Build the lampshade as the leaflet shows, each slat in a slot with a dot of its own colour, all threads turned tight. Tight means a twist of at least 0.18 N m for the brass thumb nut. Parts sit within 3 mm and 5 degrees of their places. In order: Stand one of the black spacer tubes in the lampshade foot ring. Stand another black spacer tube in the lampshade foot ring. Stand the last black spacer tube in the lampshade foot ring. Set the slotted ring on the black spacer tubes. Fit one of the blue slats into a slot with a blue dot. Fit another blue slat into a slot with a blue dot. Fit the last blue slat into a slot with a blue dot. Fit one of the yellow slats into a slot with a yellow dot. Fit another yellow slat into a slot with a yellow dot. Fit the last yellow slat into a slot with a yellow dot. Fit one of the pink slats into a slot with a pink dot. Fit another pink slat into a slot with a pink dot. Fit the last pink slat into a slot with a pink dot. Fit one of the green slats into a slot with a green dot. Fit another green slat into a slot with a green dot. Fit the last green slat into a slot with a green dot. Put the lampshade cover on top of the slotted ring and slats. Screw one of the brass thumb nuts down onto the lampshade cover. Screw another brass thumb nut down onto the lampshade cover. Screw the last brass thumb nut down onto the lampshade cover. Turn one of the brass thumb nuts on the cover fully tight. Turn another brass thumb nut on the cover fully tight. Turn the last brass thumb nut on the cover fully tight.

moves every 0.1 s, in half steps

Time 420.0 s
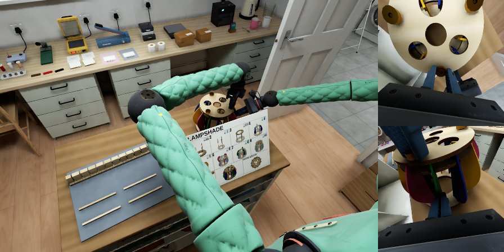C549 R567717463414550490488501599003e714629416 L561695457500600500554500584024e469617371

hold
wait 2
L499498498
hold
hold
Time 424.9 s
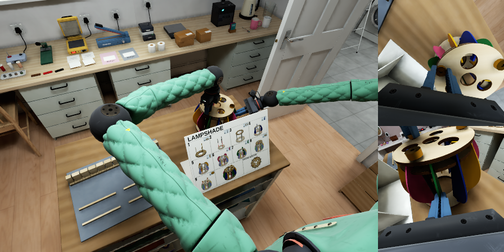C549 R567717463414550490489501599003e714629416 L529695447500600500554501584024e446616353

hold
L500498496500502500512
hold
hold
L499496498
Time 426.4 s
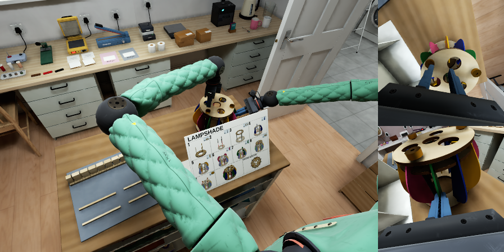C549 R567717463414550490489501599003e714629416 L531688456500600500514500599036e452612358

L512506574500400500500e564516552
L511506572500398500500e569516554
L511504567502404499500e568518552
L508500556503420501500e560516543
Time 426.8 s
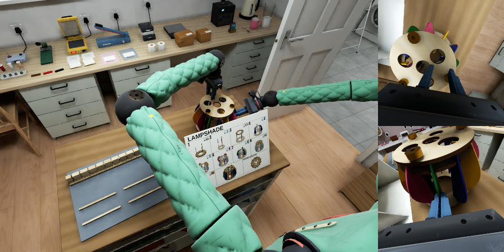C549 R567717463414550490488501599003e714629416 L533690472501600499447501585036e463613367

L507500543503436501500e553518537
L504500527500460500500e540516525
L500496515502476499500
L500496504
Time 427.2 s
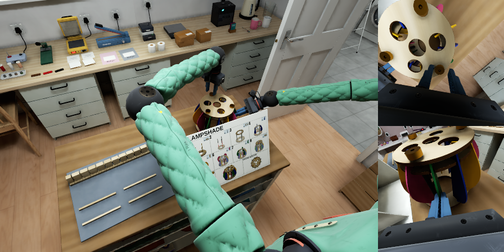C549 R567717463414550490488500599003e714629416 L534690479501600500422501562036e469613371

L499496498500496500500
L499496498500500500500
L499496498
hold
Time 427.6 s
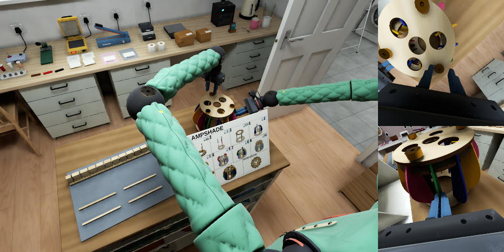C549 R567717463414550490489500599003e714629416 L534690480501600500421501561036e469613371

hold
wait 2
L501502497500488500500
L504506498500476500500
L505510497500470500500
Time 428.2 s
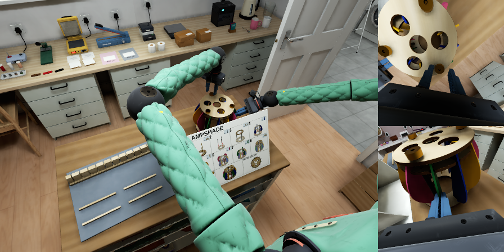C549 R567717463414550490489500599003e714629416 L535691480500600500417501555036e469614371

L505510497500472500500
L503514497500482500500
L499514498500492500464
L498510496
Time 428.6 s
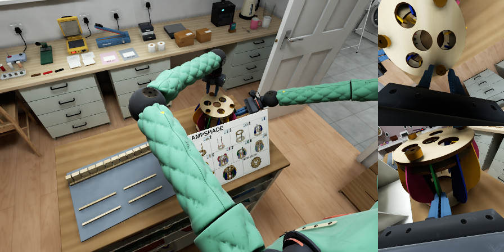C549 R567717463414550490489500599003e714629416 L536694480500600500410500543036e470616372

hold
hold
L498498496501506502500
L498498496501530502500e518514511
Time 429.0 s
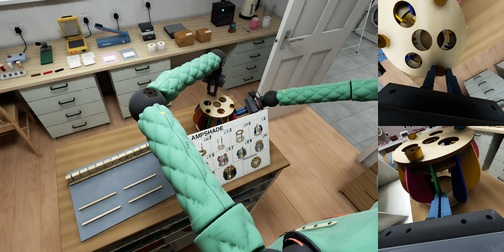C549 R567717463414550490489500599003e714629416 L536695480500600500410500544025e470616372

L498498496500556500500
L499498498500572500500e519518513
L499498498500574500500
L499498498500576500500
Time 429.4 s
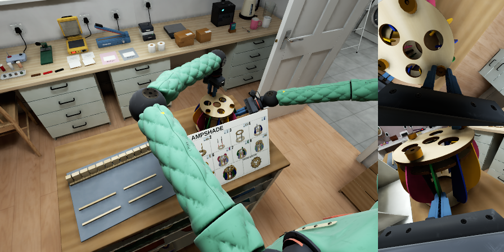C549 R567717463414550490489500599003e714629416 L536695480500600500438500578024e470616372

L498498496500574500500e516522510
L498498496500576500500
L498498496500576500500e515518509
L500498496500576500500
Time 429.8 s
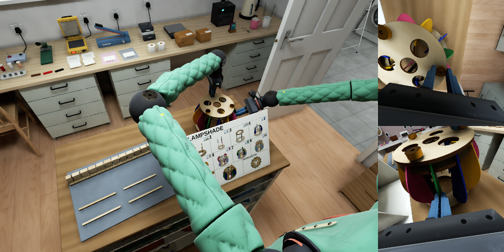C549 R567717463414550490489500599003e714629416 L536695480500600500486500599025e470618372

L500498496500568500500
L500496496500544500500e515518509
L498496496499520498500
hold
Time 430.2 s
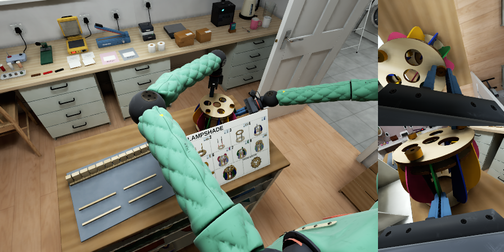C549 R567717463414550490488501599003e714629416 L536695480500600500517500599024e470619372

hold
hold
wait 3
L498496496500502500512
hold
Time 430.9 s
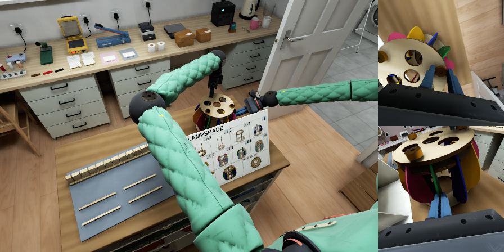C549 R567717463414550490488500599003e714629416 L536695480500600500518500598036e470619372

hold
hold
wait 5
L500478496
L502460495500498500500
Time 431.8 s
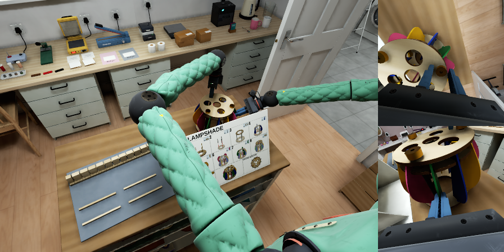C549 R567717463414550490488500599003e714629416 L536694480500600499518501598036e470618372

L516458482502484499500e511486506
L535472466500466500500e514486507
L553486452500450500500e515490509
L563498446500442500500
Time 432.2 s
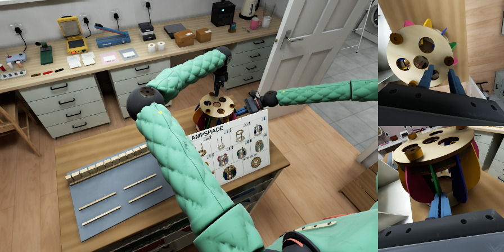C549 R567717463414550490489500599003e714629416 L542688474500600500497500600036e469613371

L568504442500438500500
L565506441500440500500
L561504446500444500500e522504514
L553504452500450500500e521500512
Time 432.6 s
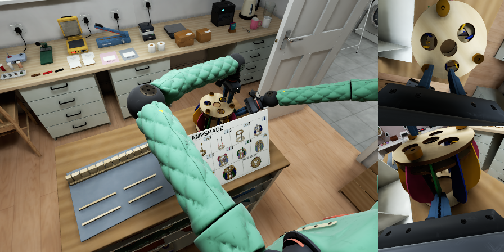C549 R567717463414550490489500599003e714629416 L556690463500600501456499590036e470611371

L539502465499464498500e518504511
L522500477499478498500
L508496490500490500500
L502498495500496500500
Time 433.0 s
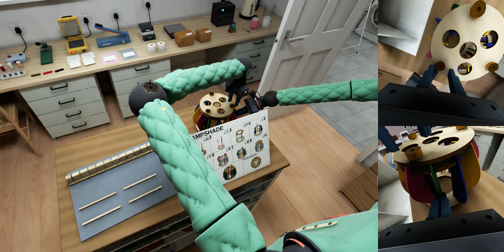C549 R567717463414550490489500599003e714629416 L562690458500600500440500580036e471610372

hold
hold
hold
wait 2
L497504493500492500500
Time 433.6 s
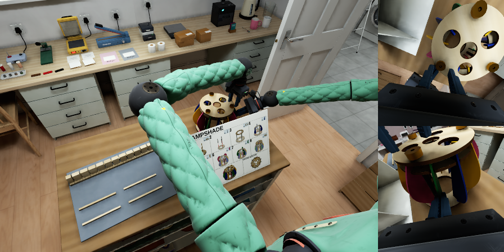C549 R567717463414550490489500599003e714629416 L562690458500600500440500580036e471610372

L494514487500486500500
L493518490500488500500
L495516494
L498510496
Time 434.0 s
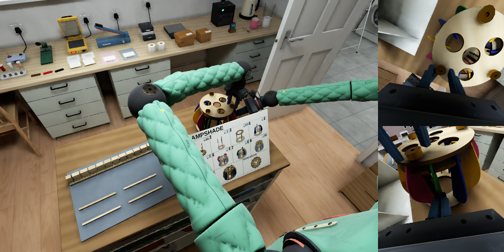C549 R567717463414550490489500599003e714629416 L561694457500600500435500576036e470612372

hold
hold
L499496498500500500464
hold
hold
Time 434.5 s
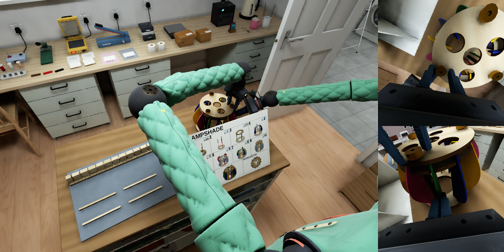C549 R567717463414550490489500599003e714629416 L561695457500600500435500576026e470612372

hold
R500496496500500500500
hold
hold
L498496496500504500500
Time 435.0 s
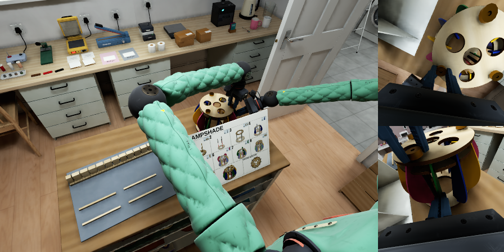C549 R567717463414550490489500599003e714629416 L561695457500600500435500576024e470612372

L498496496500508500500
L498496496500512500500
R499496498 L499496498500512500500
L499496498500512500500
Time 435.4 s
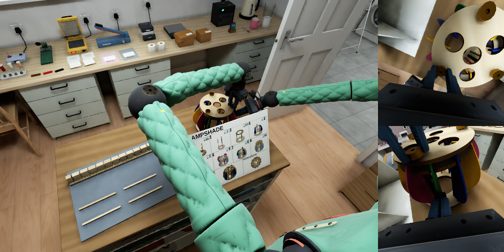C549 R567717463414550490489500599003e714629416 L561695457500600500438500579024e470613372

L499496498500512500500
L498496496502514499500
L498496496502512499500
L498496496500508500500
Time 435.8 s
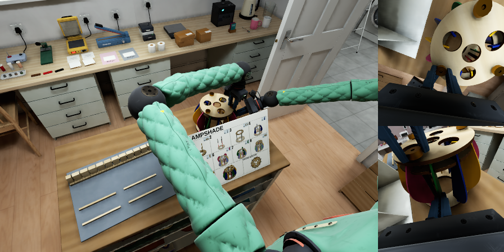C549 R567717463414550490489500599003e714629416 L561695457500600500444500583024e470613372

hold
L498496496500504500500
hold
hold
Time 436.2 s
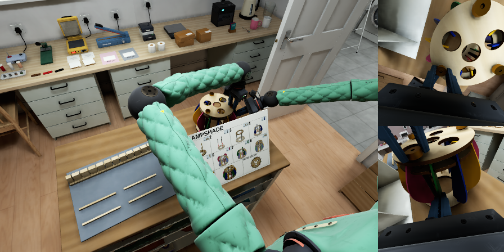C549 R567717463414550490489500599003e714629416 L561695457500600500445500584024e470613372

hold
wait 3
L498496496500502500511
hold
hold
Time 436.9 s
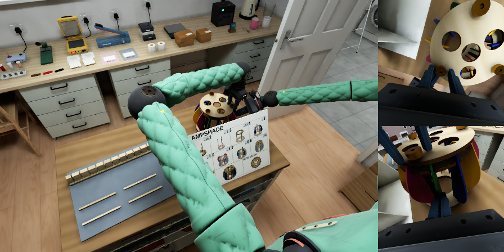C549 R567717463414550490489500599003e714629416 L561695457500600500446500584035e470613371

hold
L499498498
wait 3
R500496496500502500500 L498474496e511492506
R500496496500506500500 L498448496
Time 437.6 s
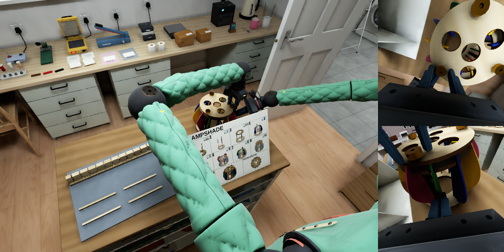C549 R567717463414550491489500599003e714629416 L561694457500600500446500584035e470612371

R500496496500508500500 L497420495
R500496496500508500527 L490412489500500500504
L471406476e484464483
L451418456500500500510e463464468
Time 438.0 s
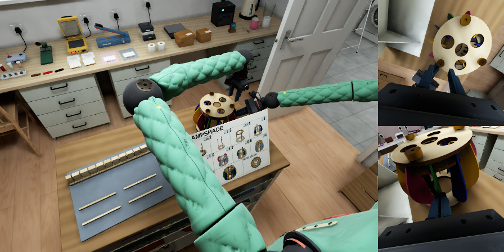C549 R567717463413550495494500600006e715628416 L559677455500600500446500584039e467604368

L433432441e443472453
R498498496 L422446432500500500503e436484448
L426458435e442490450
R501496497 L437464445e451496456
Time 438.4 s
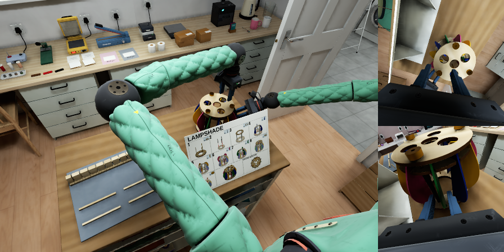C549 R567717463413550495494500600030e715628415 L544665443500600501446499584048e453597356

R517488499 L457476460e470502472
R533478500 L473484475e485504487
R547470502 L490492487
R553466500
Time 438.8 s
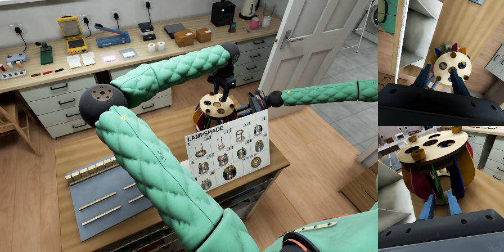C549 R573714463413550495494500600030e720626413 L538662438500600501446500584048e447595350

R555462501
R553456500500500500511
R555444501
R558434502500500500518e537464474
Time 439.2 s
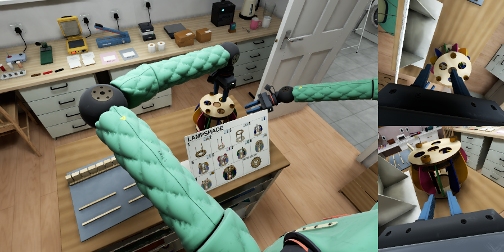C549 R585706464413550495494500600040e730621407 L538662438500600500446500584048e447595350

R555434501e529466478
R544444500e521478484
R530460499
R518474501
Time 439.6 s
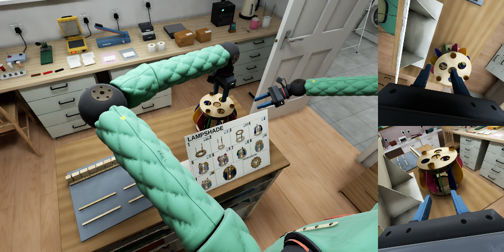C549 R594695464413549495495500600048e738614401 L538662438500600500446500584048e447595350

R508488498
R501494497500500500503
hold
hold
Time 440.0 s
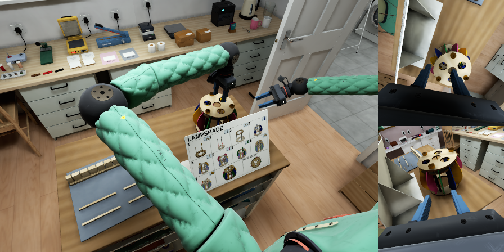C549 R596694464413549495495500600051e739614400 L538662438500600500446500584048e447595350

hold
hold
hold
hold
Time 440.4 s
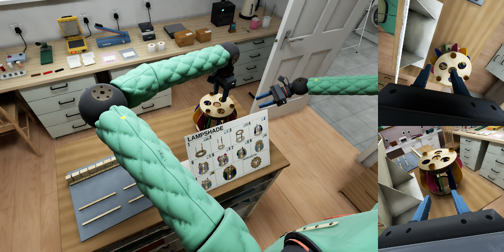C549 R596693464413549495495500600051e739614400 L538662438500600500446500584048e447595350

hold
hold
hold
hold
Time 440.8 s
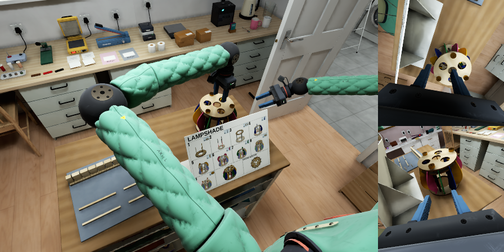C549 R596694464413549495495500600051e739614400 L538662438500600500446500584048e447595350

done
